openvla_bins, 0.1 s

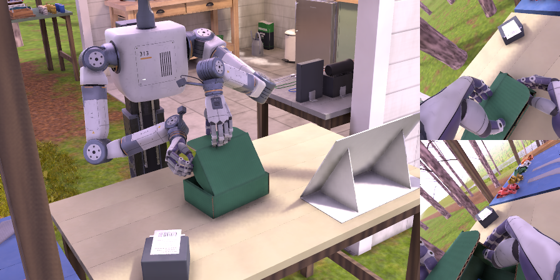R -61 84 1653, 67 55 -49, -72 31 -62, 0, tips 15 38 124, 20 51 125, 4 51 125, -13 52 121, -28 58 109. L 10 -10 1664, -2 81 59, -26 -57 78, 54, tips 22 -14 124, 21 -83 125, 4 -82 125, -12 -83 122, -27 -85 109. Base. Camera 880, -5 -91 -40

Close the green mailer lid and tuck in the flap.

128 128 128 128 128 128 0 128 128 128 128 128 128 128 128 128 128 128 128 128 128 128 127 129 128 128 128 128 147 128 128 128 128 128 128 128 128 128 128 128 128 128 128 128 128 128 128
